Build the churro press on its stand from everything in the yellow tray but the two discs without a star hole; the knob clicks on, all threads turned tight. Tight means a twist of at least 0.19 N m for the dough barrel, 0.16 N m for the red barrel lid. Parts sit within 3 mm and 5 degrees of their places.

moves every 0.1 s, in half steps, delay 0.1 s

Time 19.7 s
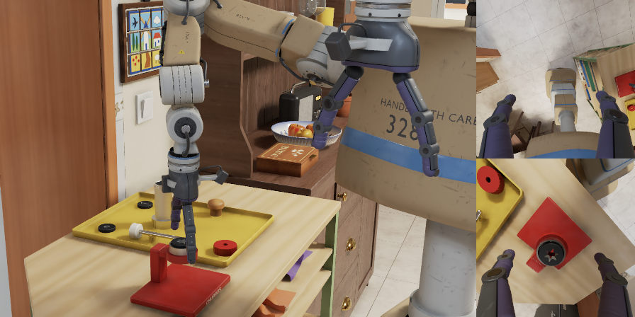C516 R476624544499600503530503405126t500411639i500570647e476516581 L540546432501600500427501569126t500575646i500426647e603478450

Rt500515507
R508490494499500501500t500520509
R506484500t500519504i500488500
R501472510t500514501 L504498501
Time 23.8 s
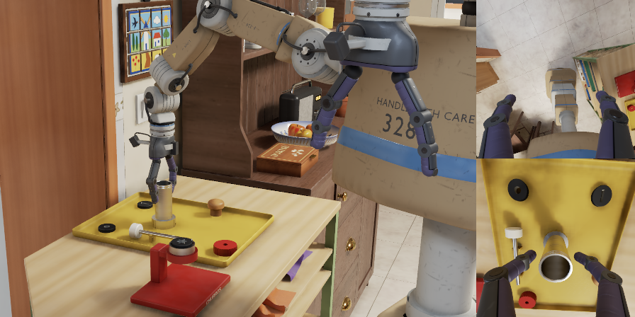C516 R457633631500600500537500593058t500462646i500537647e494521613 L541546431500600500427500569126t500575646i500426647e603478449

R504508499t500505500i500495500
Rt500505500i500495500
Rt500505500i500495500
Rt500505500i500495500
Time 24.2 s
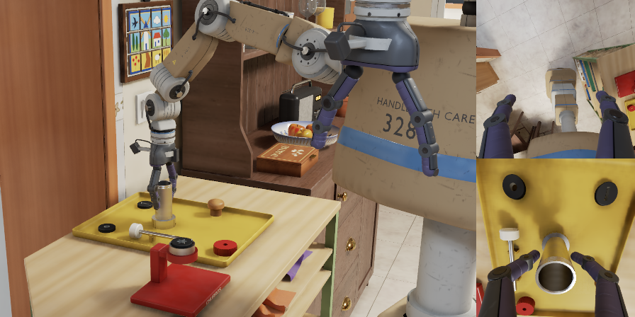C516 R458635631500600500537500593047t500468646i500531647e494522613 L541546431500600500427500569126t500575646i500426647e603478449

Rt500505500i500495500
Rt500506500i500495500
Rt500505499i500494499
Rt500513496i500480494
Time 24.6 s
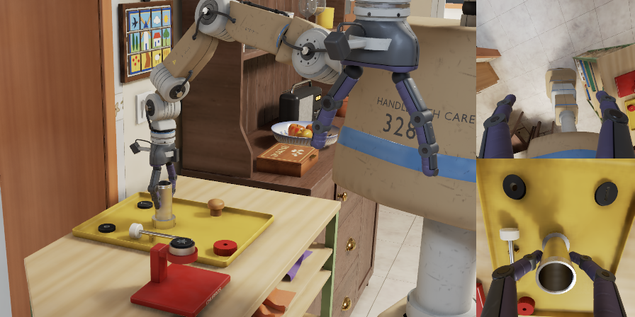C516 R458635631500600500537500593039t500472647i500528647e494522613 L541546431500600500427500569126t500575646i500426647e603478449

Rt500522492i500468487
Rt500524490i500464484
R503494500t500525490i500464484
R503480497
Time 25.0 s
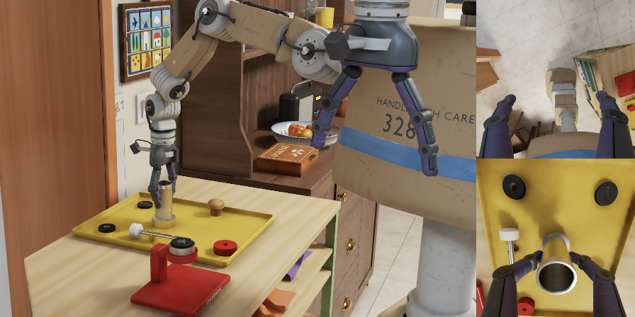C516 R457635631500600500537500593036t500474646i500527646e494522613 L541546431500600500427500569126t500575646i500426647e603478449

R506462491500498500500t500524491
R508442475500492500500
R513428456500484500500
R518424433500466500500
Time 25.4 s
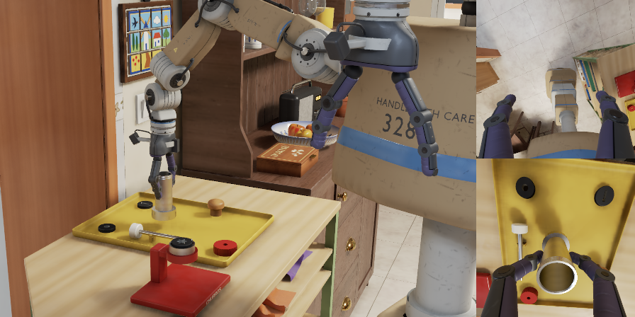C516 R459625626499600500531500595036t500474646i500527646e497512612 L541546431501600500427500569126t500575646i500426647e603478449

R522426412500448500500e518432479
R525436398500434497500e514440474
R525446392499426499500e507450467
R525454390499422499500
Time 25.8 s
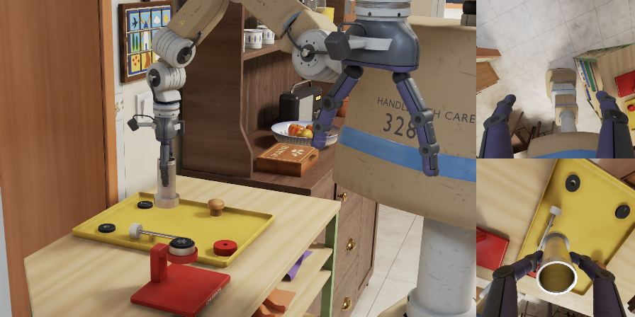C516 R463611605499600501486499599036t500474646i500527646e501497606 L541546431501600500427500569126t500575646i500426647e603478449

R526458388499420499500
R526462385499420499500
R526464383499420499500
R528466384499422499500
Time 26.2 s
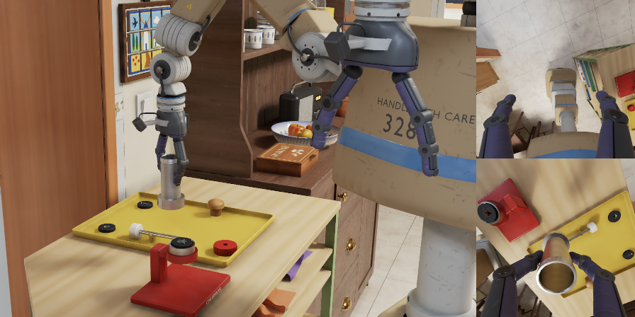C516 R469604580499600501432499573036t500474646i500527646e501489597 L541546431500600500427500569126t500575646i500426647e603478449

R528468387499430499500e483494469
R528474384499442499500e473508473
R525482387497458500500e462514465
R521500405497478500500e457516452
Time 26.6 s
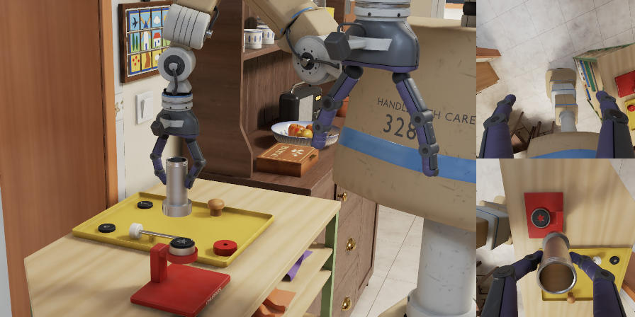C516 R474599556499600501407499538036t500474646i500527646e496488589 L541546431500600500427500569126t500575646i500426647e603478449

R518518425497490500500e457518446
R513528456
R506526483
R503514497
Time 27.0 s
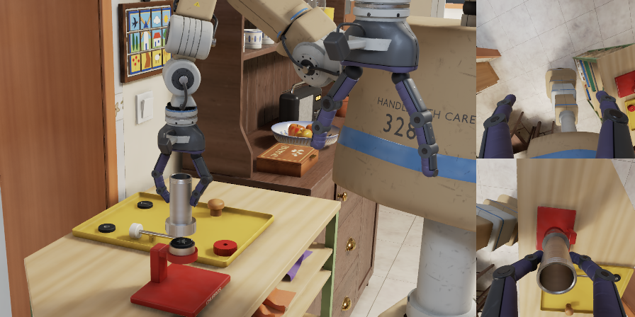C516 R476604545499600501406499533036t500474646i500527646e488492580 L541546431500600500427500569126t500575646i500426647e603478449

R504502501499502499500
hold
hold
hold
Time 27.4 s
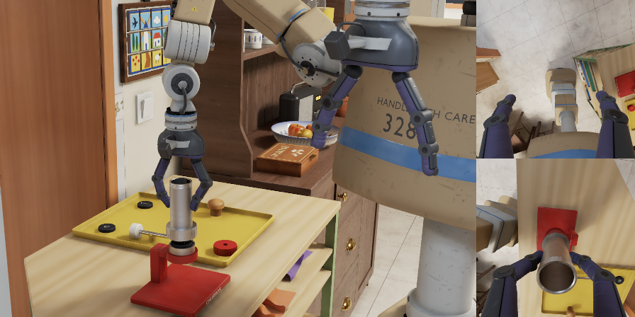C516 R476605545500600500406500534036t500474646i500527646e488493580 L541546431500600500427500569126t500575646i500426647e603478449

hold
hold
R503506500
R504514499
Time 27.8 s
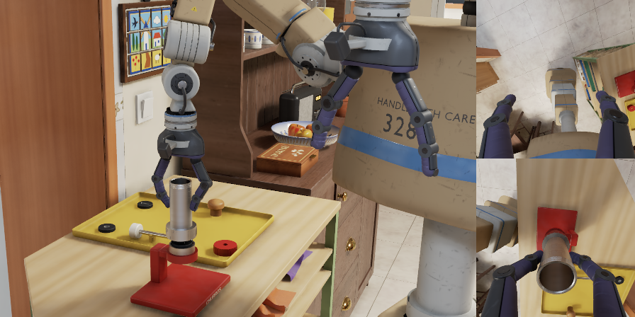C516 R476606545500600500406500534036t500474646i500527646e487493580 L541546431500600500427500569126t500575646i500426647e603478449

R504518499
R503518500
R503516500
R506514500499504501500
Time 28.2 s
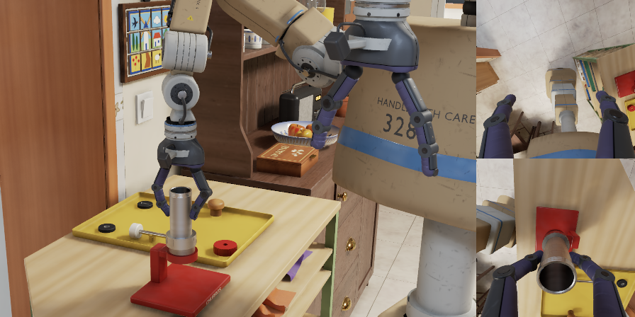C516 R476611545500600500406500534036t500474646i500527646e485496579 L541546431500600500427500569126t500575646i500426647e603478449

R504506501499530501500
R501500499500560500500
R501502499500586500500
R500502500500602500500
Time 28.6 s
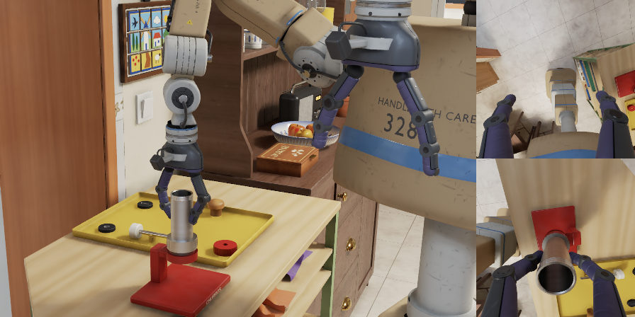C516 R477611545500600500426500567035t500474646i500526646e484498579 L541546431500600500427500569126t500575646i500426647e603478449

R500500500500610500500
R501500501499612501500
R501502501499612501500e497506500
R501502501500610500500
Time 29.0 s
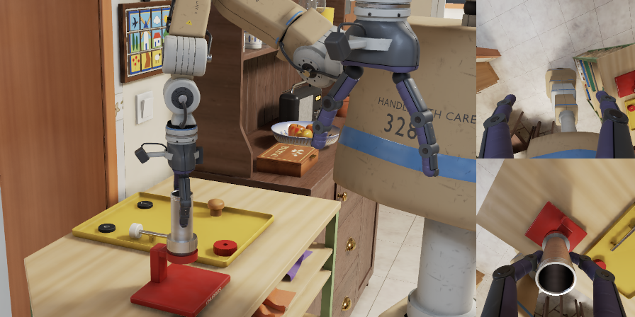C516 R477612545500600499498501600035t500474646i500526646e484499581 L541546431500600500427500569126t500575646i500426647e603478449

R501500501500610500500
R501500501500608500500
R503502500500610500500
R504502501500610500500
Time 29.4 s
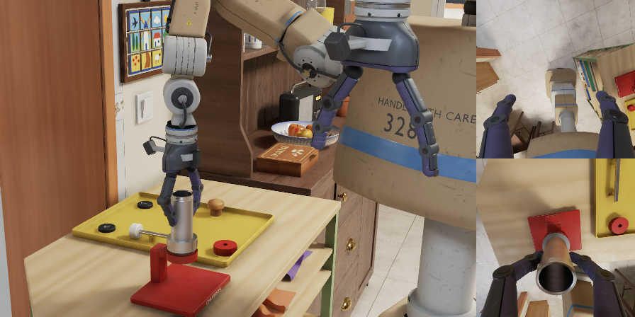C516 R476612545500600499571501570035t500474646i500526646e483500582 L541546431500600500427500569126t500575646i500426647e603478449

R504500501500610500500
R504502501500610500500
R504502501500610500500
R504500501500612500500
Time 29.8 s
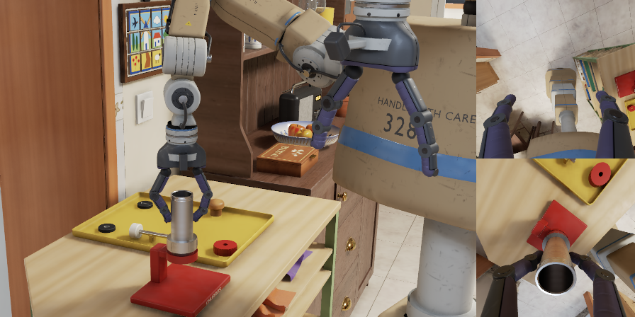C516 R476612545499600499600501497035t500474646i500526646e483502584 L541546431500600500427500569126t500575646i500426647e603478449

R504502501500612500500
R506502500500610500500
R506500500500610500500
R504502499500610500500e496504493
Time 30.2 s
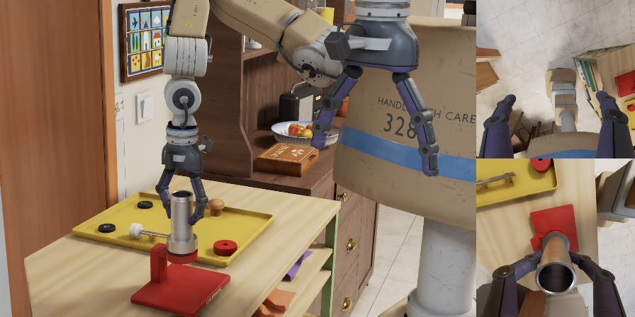C516 R476612546499600500566501425035t500474646i500526646e483503585 L541546431500600500427500569126t500575646i500426647e603478449

R504502499500610500500
R504500499499610499500
R504502499499612499500
R504502499500610500500
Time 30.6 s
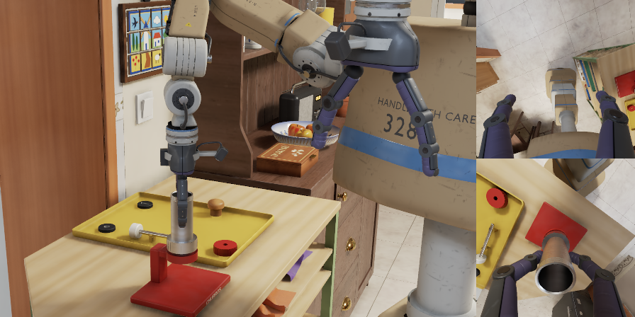C516 R476612546500600500490500400035t500474646i500526646e482504585 L541546431500600500427500569126t500575646i500426647e603478449

R504500499500608500500
R504500499499608501500
R503502497499594501500
R503502497500576500500
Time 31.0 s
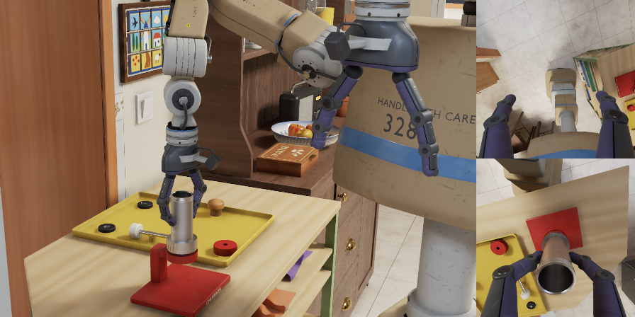C516 R477612546499600501424500435035t500474646i500526646e482505586 L541546431500600500427500569126t500575646i500426647e603478449

R503500497499542499500
hold
hold
hold
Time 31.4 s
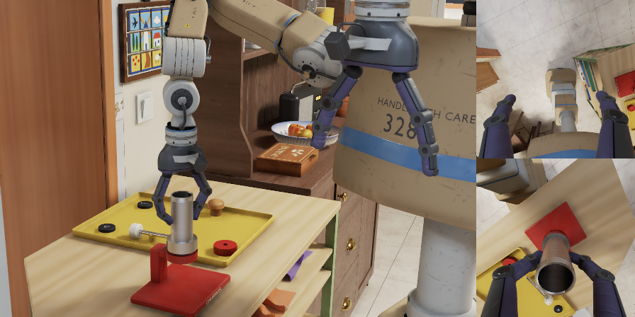C516 R476612545500600500414500449037t500472646i500526646e482506586 L541546431500600500427500569126t500575646i500426647e603478449

Rt500513496i500481494
Rt500499500i500499500
R503498500t500498500i500502500
R503496500499494501500t500497500i500504500
R504496501499470501500t500495500i500507500
R504496501500444500500t500494500
R504496501501420501500t500496500
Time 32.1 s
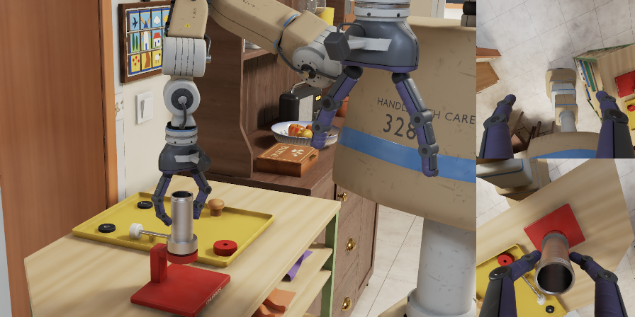C516 R476612545500600500427500432049t500467646i500532646e482506587 L541546431500600500427500569126t500575646i500426647e603478449

R503496500501404501500e500490486
R503496500500396500500
R503496500500396500500
R503498500500396500500
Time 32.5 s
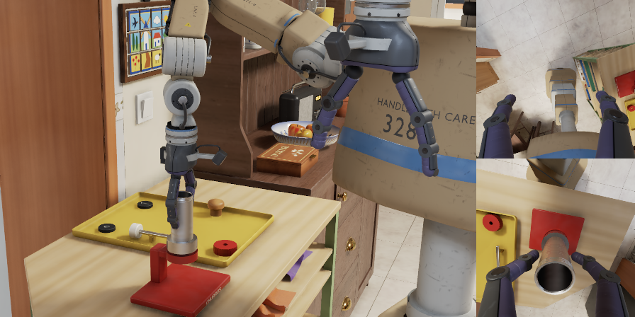C516 R476612545500600500493500400052t500465646i500534646e483504585 L541546431500600500427500569126t500575646i500426647e603478449

R504498501500394500500
R504496501500394500500
R503496500501396501500
R503496500501394501500
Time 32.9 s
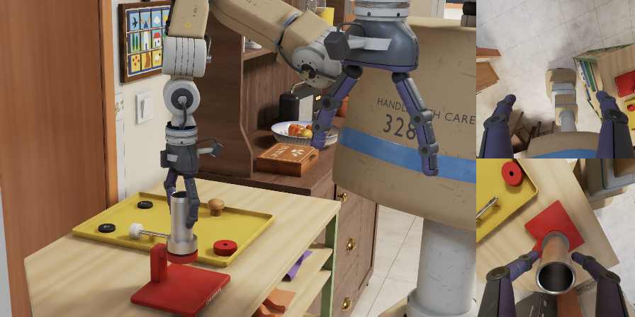C516 R476612545500600500566500425052t500465646i500534646e483503585 L541546431500600500427500569126t500575646i500426647e603478449

R504496499500394500500
R504498499500396500500e500492489
R503498500500394500500
R504496501500396500500
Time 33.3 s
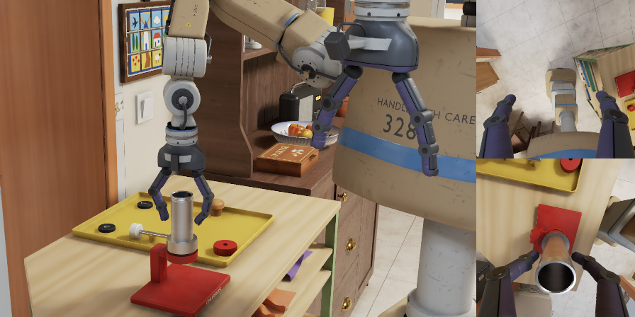C516 R476612545500600500600500494052t500465646i500534646e483502583 L541546431500600500427500569126t500575646i500426647e603478449

R503496500500396500500
R503496500501394501500
R504496501501394501500
R504496501500396500500
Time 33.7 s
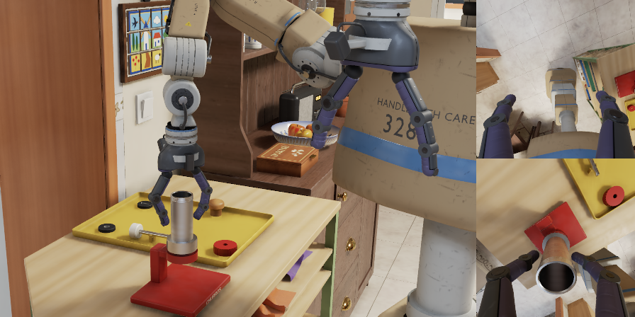C516 R477612545500600500574500567052t500465646i500534646e483501582 L541546431500600500427500569126t500575646i500426647e603478449

R503498500500400500500
R503498500500412500500
R503496500500432500500e500494492
R503496500500460500500
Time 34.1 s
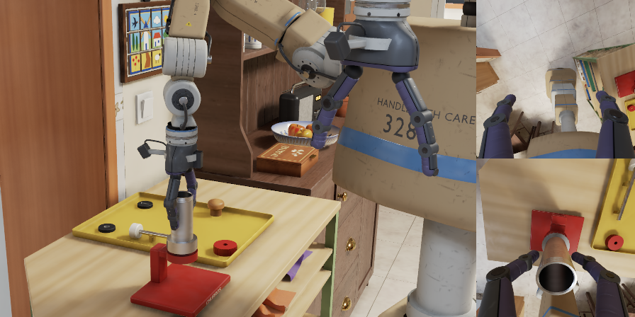C516 R476612545500600500519500598052t500465646i500534646e483500581 L541546431500600500427500569126t500575646i500426647e603478449

hold
hold
hold
Rt500505500i500496500
hold
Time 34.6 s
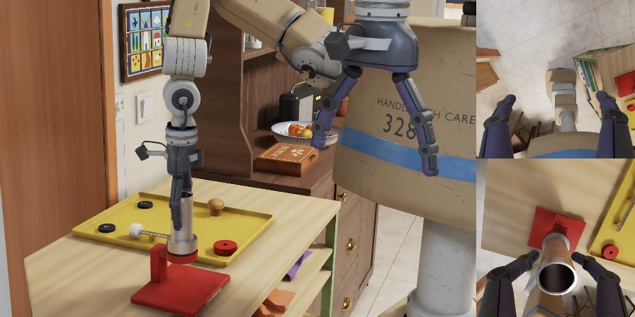C516 R476612545500600500513500599051t500466646i500533646e483499580 L541546431500600500427500569126t500575646i500426647e603478449

Rt500505500
Rt500505500i500496500
Rt500505500i500496500
Rt500505500i500496500
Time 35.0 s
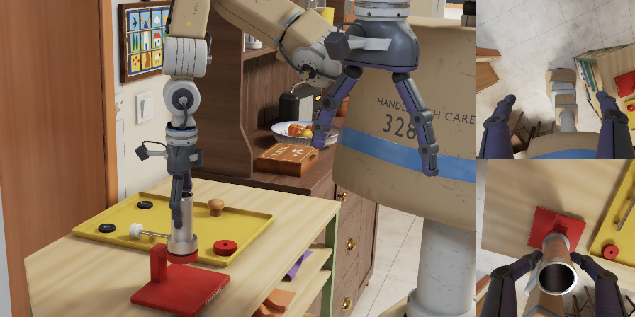C516 R476612545500600500513500599039t500473646i500529646e483499580 L541546431500600500427500569126t500575646i500426647e603478449

Rt500504499i500495499
Rt500512496i500481495
Rt500521492i500469488
Rt500523491i500466486
R503496500500516500500t500524491i500465486
R503496500500544500500
R503496500499572501500i500466486
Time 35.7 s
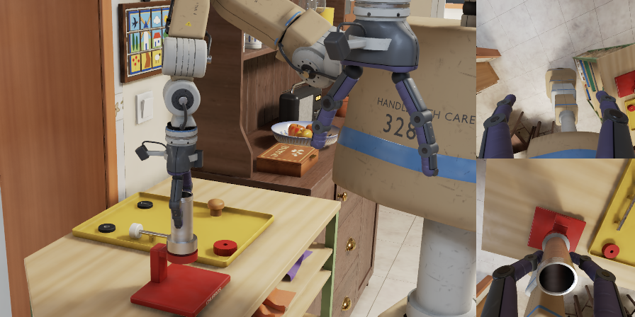C516 R476612545500600500522500597036t500474645i500527646e483500581 L541546431500600500427500569126t500575646i500426647e603478449

R503496500499592501500
R501496501500602500500
R503496500500606500500
R504496501500604500500
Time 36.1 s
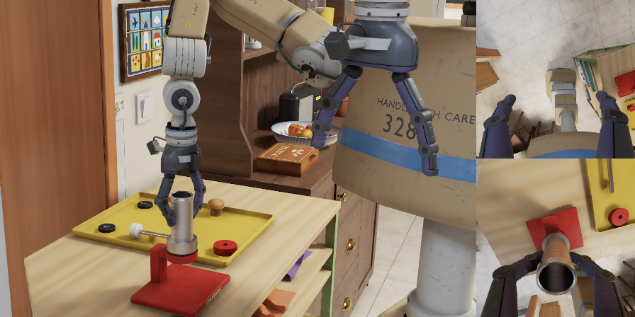C516 R476612545500600500580500560036t500474645i500527646e483501582 L541546431500600500427500569126t500575646i500426647e603478449

R504496501500606500500
R504496501500608500500e499502499
R504496501500606500500
R504496501500604500500
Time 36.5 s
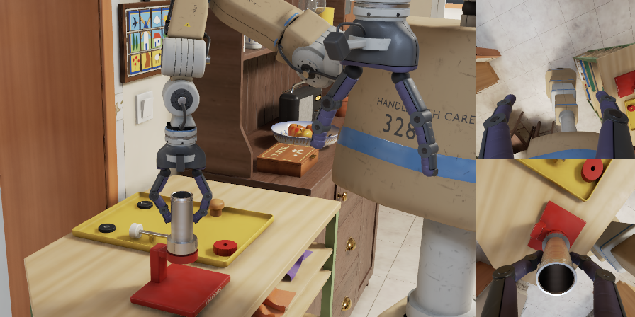C516 R476612546500600500599500486036t500474646i500527646e483502583 L541546431500600500427500569126t500575646i500426647e604478449

R504496501500608500500
R504496501500606500500
R503496500500604500500
R504496499500606500500
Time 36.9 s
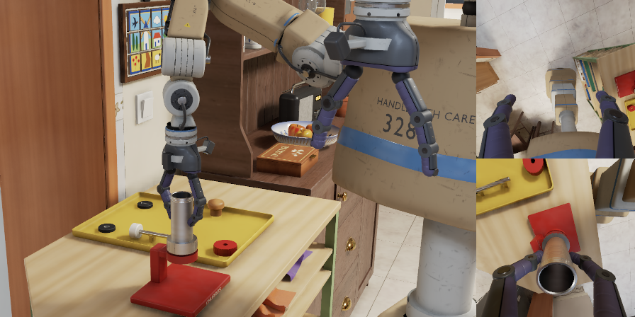C516 R476612546500600500560500420036t500474645i500527646e483504585 L541546431500600500427500569126t500575646i500426647e604478449

R504496499500608500500
R504496499499608499500
R503496500499606499500
R503496500500606500500
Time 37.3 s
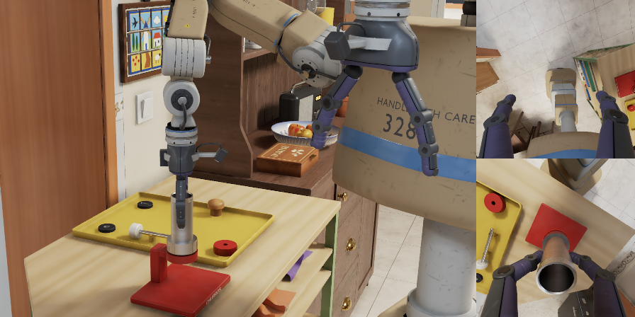C516 R477612546501600499484499401036t500474646i500527646e482506587 L541546431500600500427500569126t500575646i500426647e603478449

R504496499500608500500
R504496499500598500500
R503496500500582500500
R503496500500554500500
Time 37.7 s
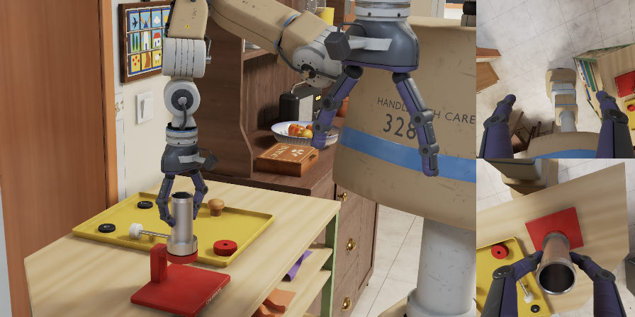C516 R477612546500600499421499438036t500474646i500527646e482507588 L541546431500600500427500569126t500575646i500426647e603478449

R503496500500524500500
hold
hold
Rt500518494i500474491
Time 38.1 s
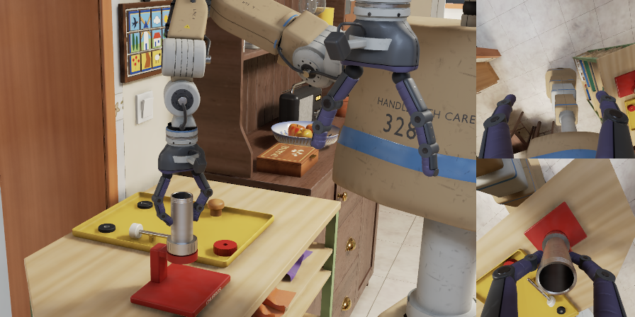C516 R477612546500600499412500452036t500474646i500527646e482507588 L541546431500600500427500569126t500575646i500426647e603478449

Rt500506498i500491498
Rt500499500i500501500
R503496500501494501500t500497500i500503500
R503496500501470501500t500496500i500505500e499492487
R503496500500442500500t500493500i500507500
R503498503500418500500t500494500i500504500
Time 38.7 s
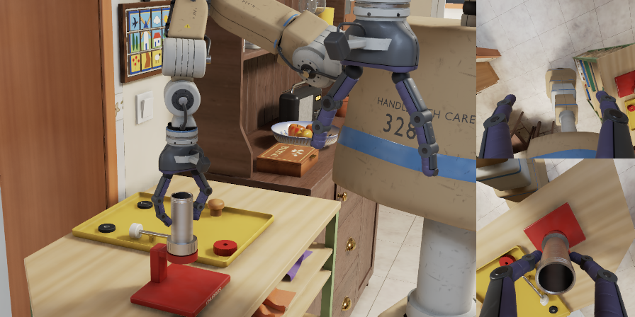C516 R476612546500600500425500434046t500468646i500532646e482506587 L541546431500600500427500569126t500575646i500426647e603478449

R504498501500404500500t500497500
R503496500500398500500
R503496500500394500500
R503496500501396501500
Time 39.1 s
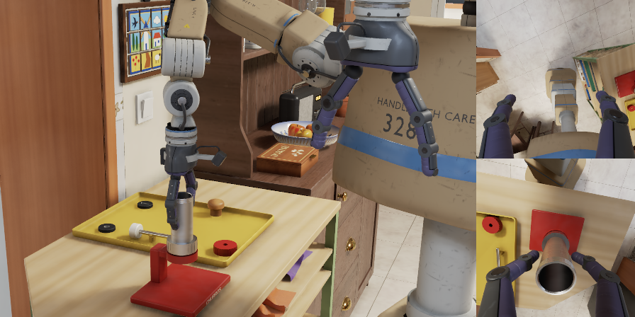C516 R476612546500600499490499401052t500465646i500534646e482505586 L541546431500600500427500569126t500575646i500426647e603478449

R503496500501394501500
R503496500500394500500
R504498501500394500500
R504498501499394501500
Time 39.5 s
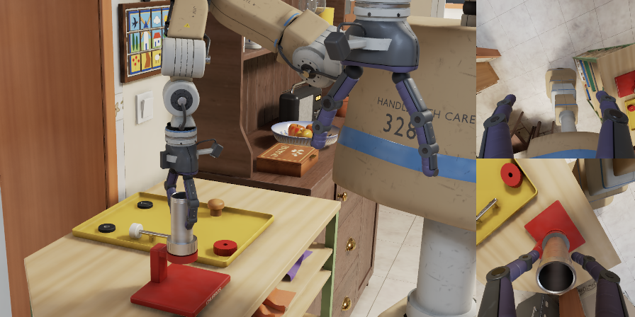C516 R476612546500600500564500423051t500465646i500534646e482504585 L541546431500600500427500569126t500575646i500426647e603478449

R503496500499394501500e501492490
R503496500500392500500
R503496500500392500500
R503496500500396500500
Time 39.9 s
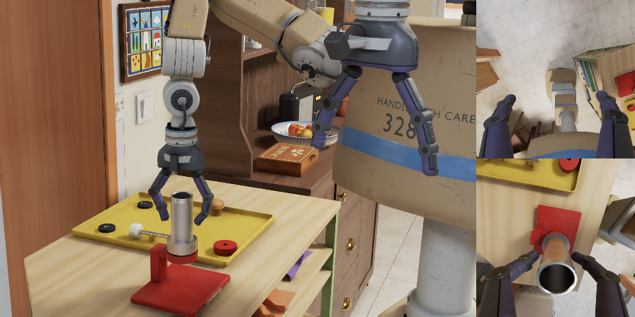C516 R476612546500600499600500492051t500465646i500534646e483502584 L541546431500600500427500569126t500575646i500426647e603478449

R503496500500396503500
R504498501500394503500
R504498501500396500500
R504496501500396500500
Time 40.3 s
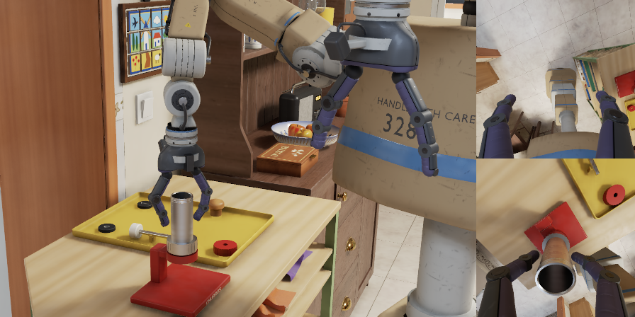C516 R476613546500600500576500565051t500465646i500534646e483501583 L541546431500600500427500569126t500575646i500426647e603478449

R503496500500398500500
R503496500500412500500
R503496500500430500500
R503496500499462501500
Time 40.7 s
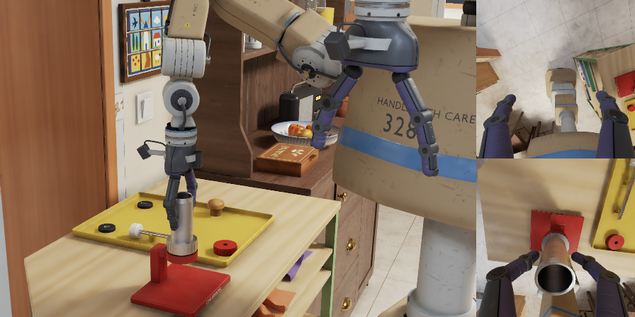C516 R476612546500600500520500598051t500465646i500534646e483501582 L541546431500600500427500569126t500575646i500426647e603478449

R503498500499486501500
hold
hold
Rt500505500i500495500
hold
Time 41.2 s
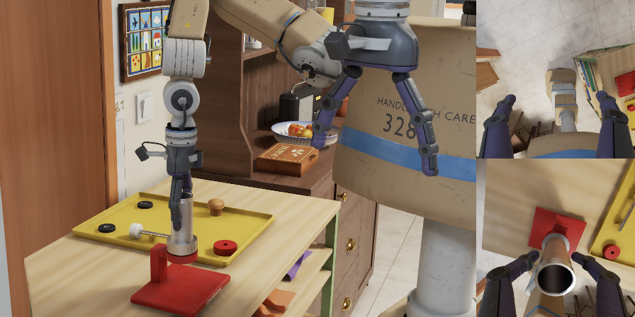C516 R476613546500600499514501599051t500465646i500533646e483501582 L541546431500600500427500569126t500575646i500426647e603478449

hold
Rt500505500i500496500
Ri500496500
Rt500499500i500496500
Rt500505498i500491498
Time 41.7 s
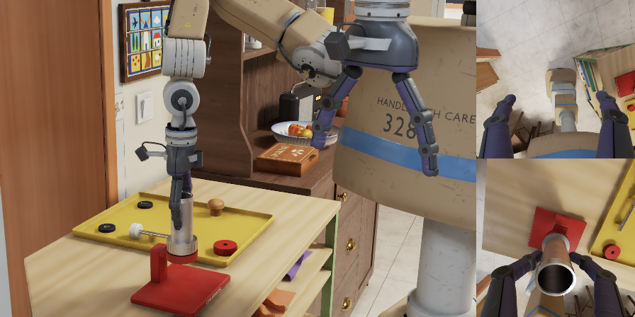C516 R476613546500600499514501599038t500472645i500526646e483501582 L541546431500600500427500569126t500575646i500426647e603478449

Rt500518494i500475491
Rt500529489i500462482
Rt500530488i500459480
R506494500500504500500t500530488i500459480
R506494500500530500500e501496490
R506496500500560500500
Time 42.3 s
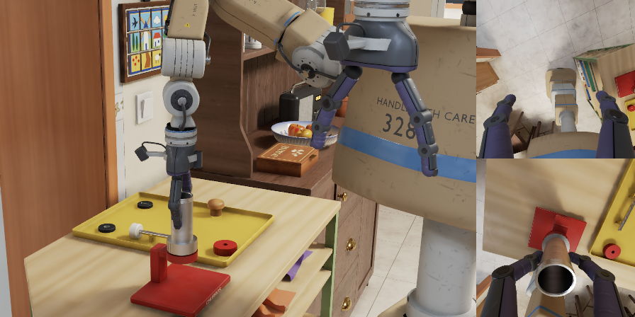C516 R476613546500600499523501597036t500474645i500526646e483500582 L541546431501600500427500569126t500575646i500426647e604478449

R506496500501586501500
R506496500500600500500
R506496500500606500500
R506496500500606500500
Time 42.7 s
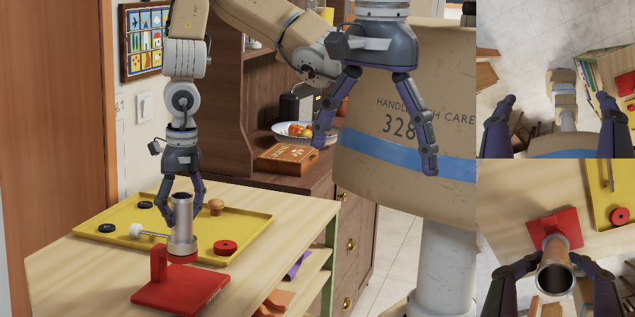C516 R476613546499600500581501559036t500474645i500526646e483501582 L541546431500600500427500569126t500575646i500426647e604478449

R506496500500606500500
R504496499500606500500
R504496499500608500500
R506496497501610501500
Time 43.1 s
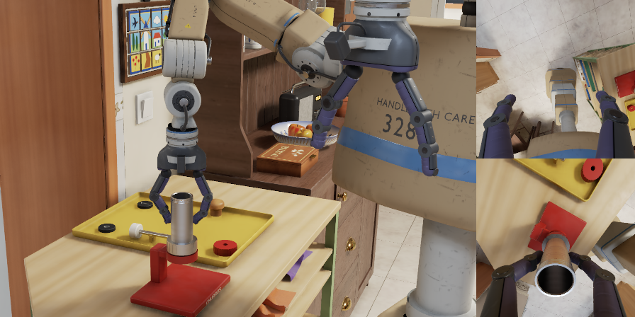C516 R477613546499600500599501483036t500474645i500526646e483503583 L541546431500600500427500569126t500575646i500426647e604478449

R503496497501608501500
R503496497499604501500
R503496497499600501500
R501496499499596501500e499500496
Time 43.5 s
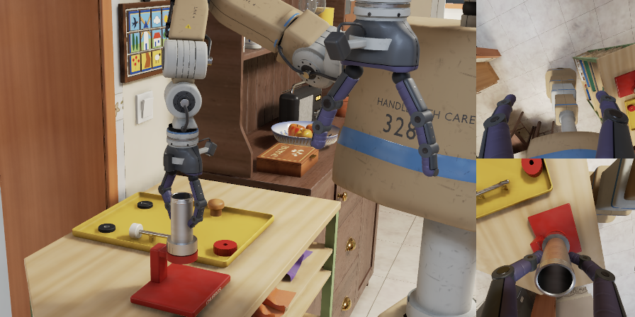C516 R477613546499600501558501419036t500474645i500526646e482504583 L541546431500600500427500569126t500575646i500426647e603478449

R501496499500580500500
R501496499500562500500
R501496499500556500500
R501496499500554503500
